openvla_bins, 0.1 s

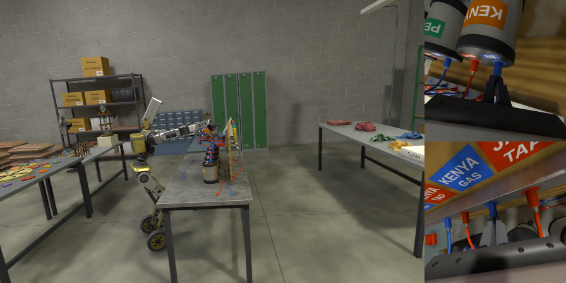R 81 -29 2350, 58 70 42, -2 53 -85, 5. L 8 15 2556, 76 53 -38, 55 -22 81, 5. Base. Camera 1500, -7 -97 -21

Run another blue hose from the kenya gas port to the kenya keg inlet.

128 128 128 128 128 128 78 128 128 128 128 128 128 84 128 128 128
